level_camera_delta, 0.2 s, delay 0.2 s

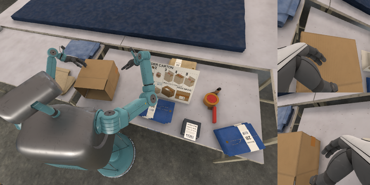R -196 809 683, -86 45 -23, 17 68 71, 64, tips 15 7 124, 21 86 125, 4 86 125. L -545 809 737, 75 45 -48, -6 -68 -73, 64, tips 15 -7 124, 22 -86 126, 4 -86 125. Base. Camera 1850, -9 87 49, 99 11 0

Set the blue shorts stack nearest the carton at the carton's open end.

R500500500500500500501t500500500i500500500m500500500 L500500500500500500499t500500500i501500500m500500500 B437404502
